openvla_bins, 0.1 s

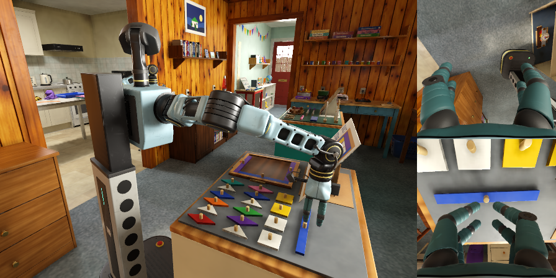R 321 237 685, 0 95 31, 50 -27 83, 20, tips 19 -18 131, 19 19 131, -19 18 131, -19 -18 131. L -360 -232 1490, 0 95 31, 68 23 -70, 112, tips 19 66 131, 19 -66 131, -19 -66 131, -19 66 131. Base. Camera 504, 0 -95 -31

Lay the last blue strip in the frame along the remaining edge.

128 135 131 128 127 128 43 128 130 128 128 126 128 128 127 128 128 129 128 128 128 128 128 128 128 255 128 128 128 128 128 128 128 128 128 128 128 128 128 128 128
